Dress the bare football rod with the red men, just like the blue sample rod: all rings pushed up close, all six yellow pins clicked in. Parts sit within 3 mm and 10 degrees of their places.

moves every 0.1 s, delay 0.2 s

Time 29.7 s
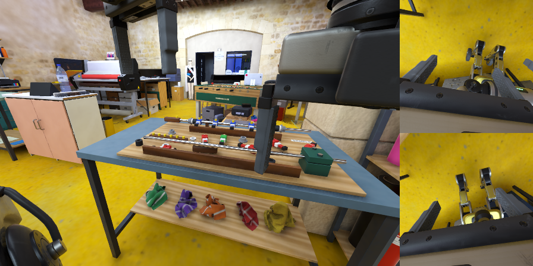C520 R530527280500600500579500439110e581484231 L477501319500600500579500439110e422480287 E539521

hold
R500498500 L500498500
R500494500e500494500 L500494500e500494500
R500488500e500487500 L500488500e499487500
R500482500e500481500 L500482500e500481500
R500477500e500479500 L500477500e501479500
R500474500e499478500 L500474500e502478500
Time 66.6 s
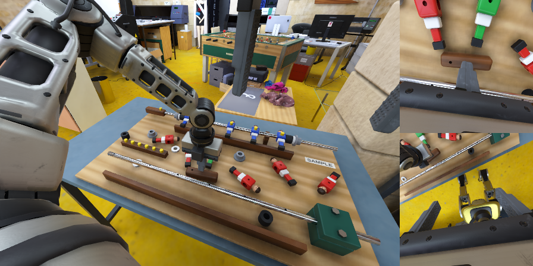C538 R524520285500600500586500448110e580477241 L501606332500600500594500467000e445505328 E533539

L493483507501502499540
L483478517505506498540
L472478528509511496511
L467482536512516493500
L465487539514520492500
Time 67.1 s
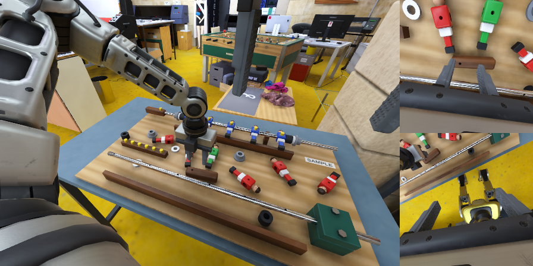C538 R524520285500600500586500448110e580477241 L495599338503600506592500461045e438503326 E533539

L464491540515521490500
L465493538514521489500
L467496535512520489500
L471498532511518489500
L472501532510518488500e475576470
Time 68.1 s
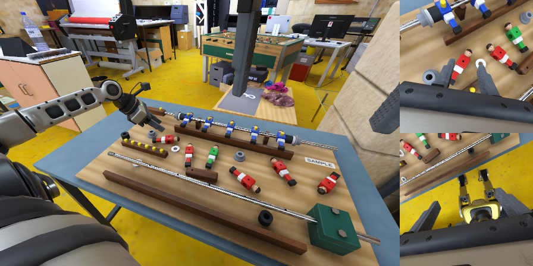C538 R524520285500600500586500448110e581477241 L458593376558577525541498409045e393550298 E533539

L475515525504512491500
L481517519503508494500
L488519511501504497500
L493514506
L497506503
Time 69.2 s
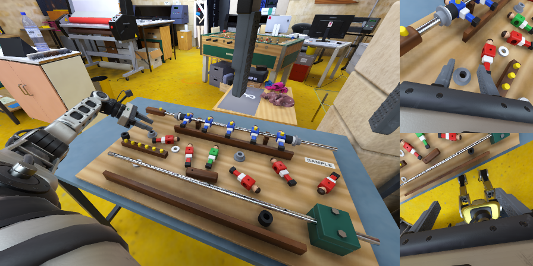C538 R524520285500600500586500448110e580477241 L444604389576563514519500402045e408564310 E533539

L499518500
L500516500
L500511500
L500507500
L500505500
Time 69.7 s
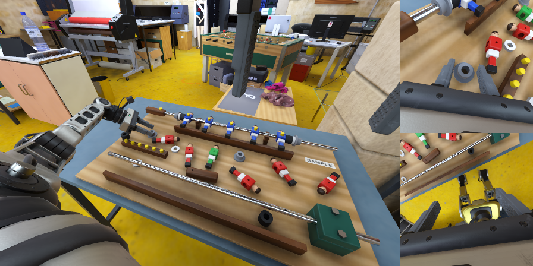C538 R524520285500600500586500448110e580477241 L443611389577563514519500402045e411566310 E533539

L500504500
hold
hold
L500500500501500500460
L500500500501500500460
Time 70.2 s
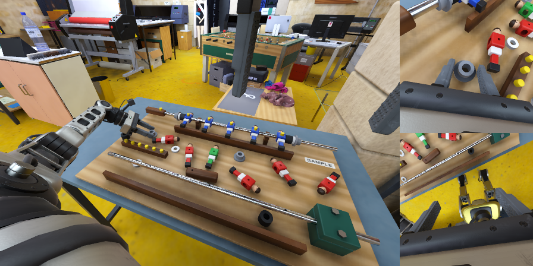C538 R524520285500600500586500448110e580477241 L443613389576563514519500402045e412567311 E533539

L500500500500500500460
hold
hold
L500500500500500500464
hold
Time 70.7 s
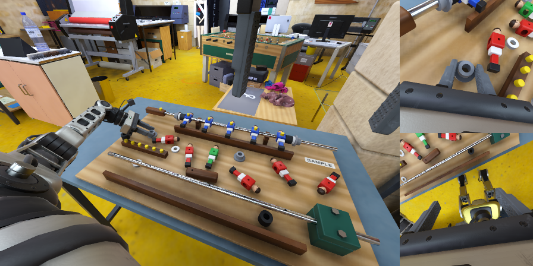C538 R524520285500600500586500448110e580477241 L443613389576563515519500402027e412567310 E533539

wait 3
L500490499
L498480497499501502500
L489475488498504512500
L482476478497508523500
L477482472498510530500
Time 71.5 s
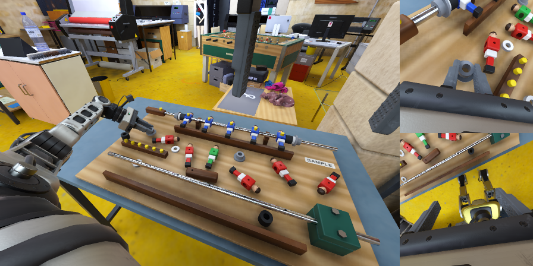C538 R524520285500600500586500448110e580477241 L442608388574566513517500402027e410566310 E533539

L474489470498511534500e475456490
L473493470499512535500e481451494
L472494471501512536500
L472496471503512535500e494436496
L472497471504512535500e500441495
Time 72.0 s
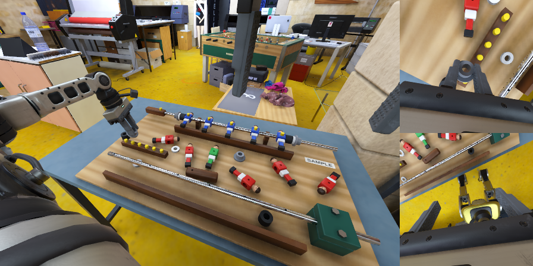C538 R524520285500600500586500448110e580477241 L429600372524597500497501400027e396544304 E533539

L471498472506511535500
L471501472507511534500
L473507473508511532500
L476512476508510528500
L485517485506506518500
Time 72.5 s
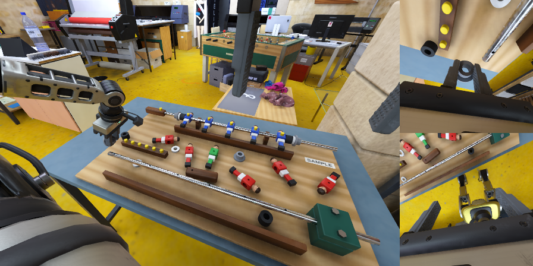C538 R524520285500600500586500448110e580477241 L414600356459590511475501403027e396515302 E533539

L494518494503502507500
L498512498501501502500
hold
hold
hold
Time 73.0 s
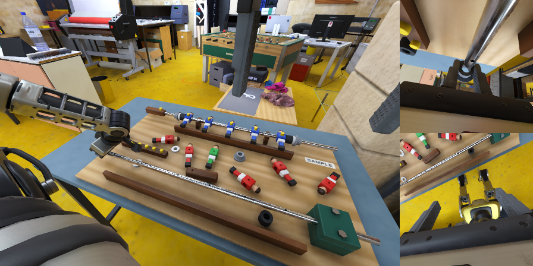C538 R524520285500600500586500448110e580477241 L408607350441578521467500406027e397518304 E533539

L504500499
L508501498
L511501497
L512500496
L511500496
L511500496
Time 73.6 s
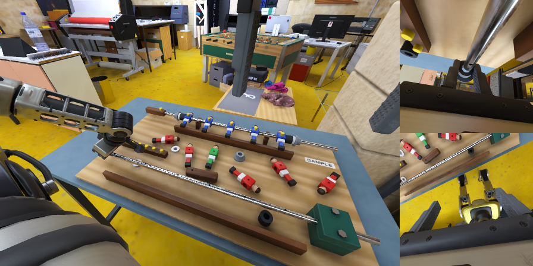C538 R524520285500600500586500448110e580477241 L411607349441578521467500406027e396522304 E533539

L515501495
L518501494
L520500492
L523500491
L524500491
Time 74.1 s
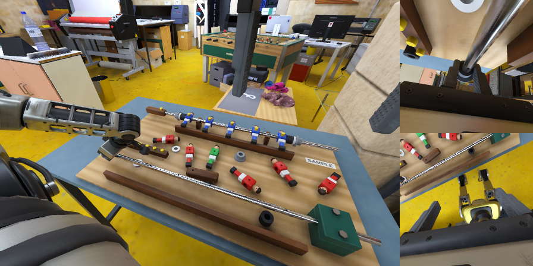C538 R524520285500600500586500448110e581477241 L415607348438576521468500405027e395532303 E533539

L524500492
L523500492
L521500493
L518500494
hold
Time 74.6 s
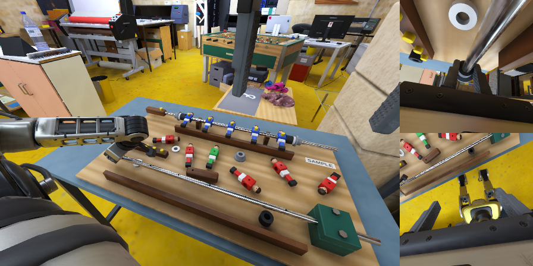C538 R524520285500600500586500448110e581477241 L422607346438576521468500405027e395548300 E533539

hold
hold
L507500498
L504500499
L502500500
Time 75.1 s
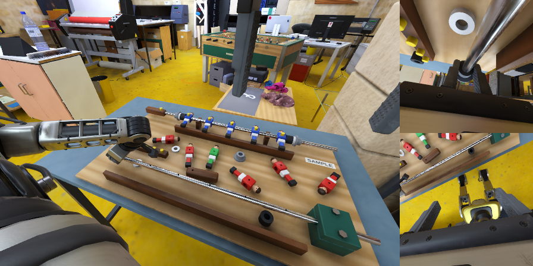C538 R524520285500600500586500448110e581477241 L423607345438576521468500405027e395550300 E533539

L501500501499501498512
hold
hold
L500500500500500500500
R499500500
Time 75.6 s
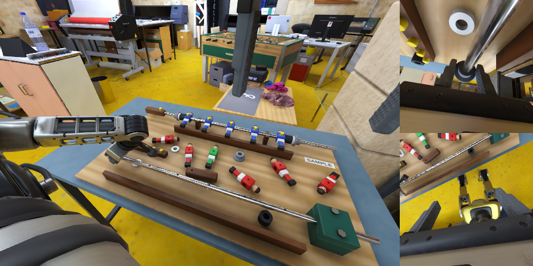C538 R524520285500600500586500448110e580477241 L422607345440578521467500406039e394546301 E533539

R500500500
hold
hold
L500496500
L501490500
L501484500
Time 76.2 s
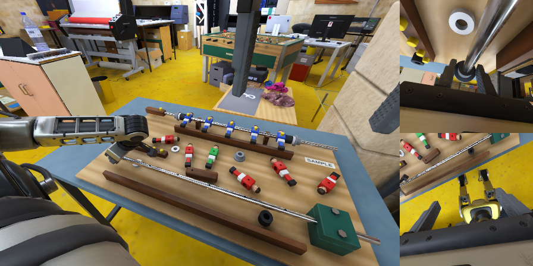C538 R524520285500600500586500448110e580477241 L422607345440578521467500406039e394546301 E533539

L501481501
L505483502500501500500e501495502
L509486504500502500500e503518500
L512488505500502501500e504527501
L513489505500502501500e508518506
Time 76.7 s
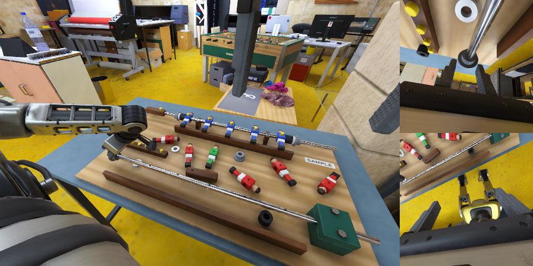C538 R524520285500600500586500448110e580477241 L424599346441577522466500406039e394540302 E533539

L513489505500502501500e508502510
L512491505500502501500e507495511
L512494506501502500500e508494511
L513497506501503500500e510493512
L514497505500503501500e510492513
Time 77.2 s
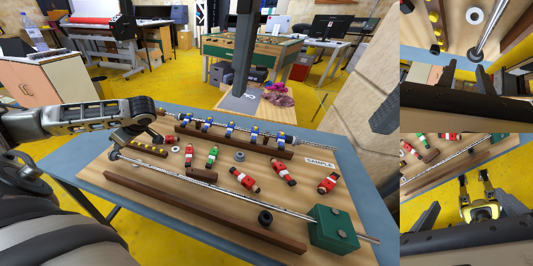C538 R524520285500600500586500448110e580477241 L430593349440577524462499407039e398546306 E533539

L514497505500503501500e510494512
L514497506501503500500e511495511
L514497506501503500506e509494510
L523498510501505501500e519496517
L538500515501508502500e531499525
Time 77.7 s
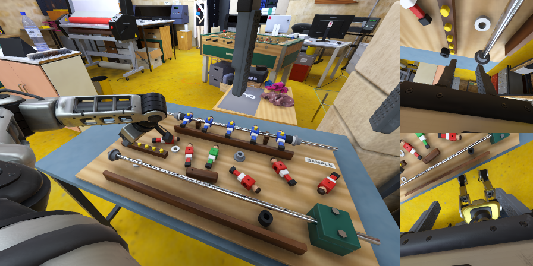C538 R524520285500600500586500448110e580477241 L438592352441576528457500410039e403543312 E533539

L547503519501510503500e538503527
L549507520502511503500e541507524
L546515518502510502500
L541522516502509501500
L529524512501506501500
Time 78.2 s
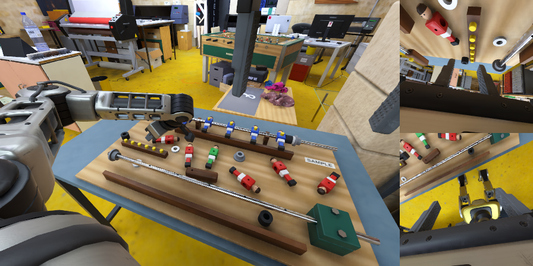C538 R524520285500600500586500448110e580477241 L458593361443573538444500417045e419543325 E533539

L516521506501503501500
L506514502
L502506501
L500501500
hold
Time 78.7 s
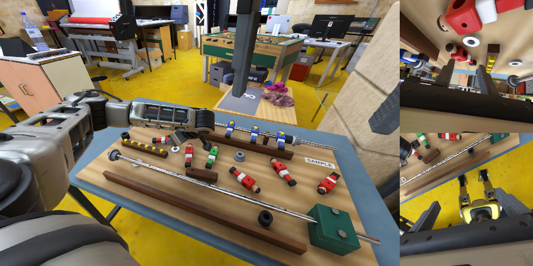C538 R524520285500600500586500448110e580477241 L471604366445570545437500422045e432549329 E533539

hold
hold
L499510500
L499519500
L499522500
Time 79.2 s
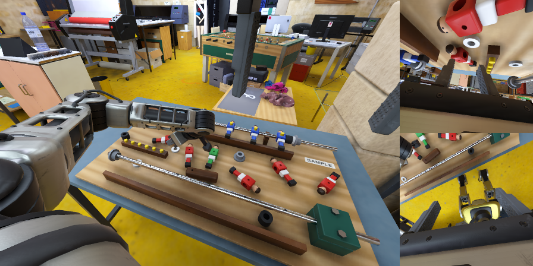C538 R524520285500600500586500448110e580477241 L471604366445571545437500422045e432550329 E533539

L499519500
L500514500
L501509500
L501506499
L500504500
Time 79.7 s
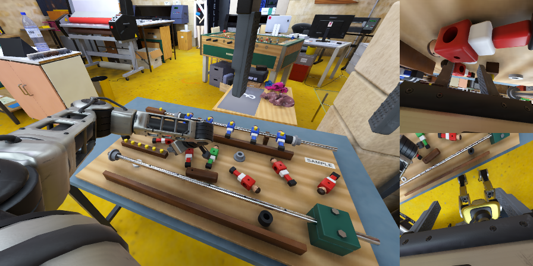C538 R524520285500600500586500448110e581477241 L471614366445570545437500422045e434554329 E533539

hold
hold
L500500500500500500460
L500500500500500500460
L500500500500500500460
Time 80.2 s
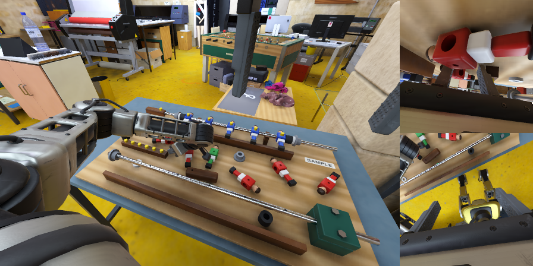C538 R524520285500600500586500448110e580477241 L471616366445571545437500422045e434554329 E533539

hold
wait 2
L500490500
L498479499499500499500
L487469497496499495500
L475466495492497491500
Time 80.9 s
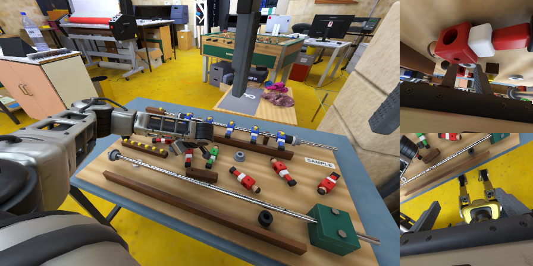C538 R524520285500600500586500448110e580477241 L471613366445571545437500422031e434554329 E533539

L464472492485495483500
L458481489480493476500
L455487488479492471500
L455490487479492470500
L455492487480492470500
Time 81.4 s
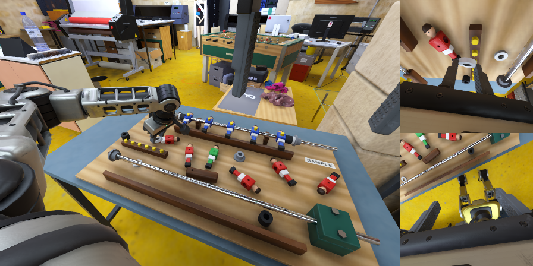C538 R524520285500600500586500448110e581477241 L454598362468593521444500417031e411542319 E533539

L456493488481492469500
L455495489482492468500
L455497489483492468500e485494477
L457501489484492468500
L459505491486493469500
